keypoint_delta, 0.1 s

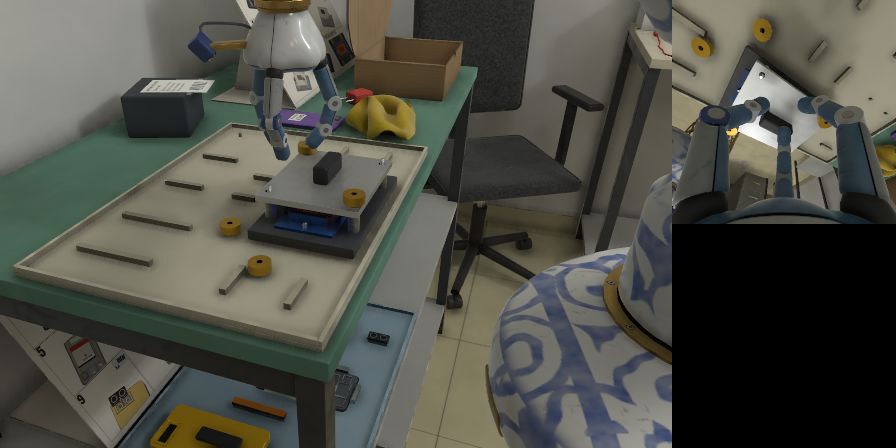R -57 242 614, 0 100 0, 24 0 97, 38, tips 0 -27 146, 23 13 146, -23 14 146. Base. Camera 1208, 0 51 86, 100 1 0

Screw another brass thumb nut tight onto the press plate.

R496501484529500496471500505t500500500i500500500m500501500 B500500500
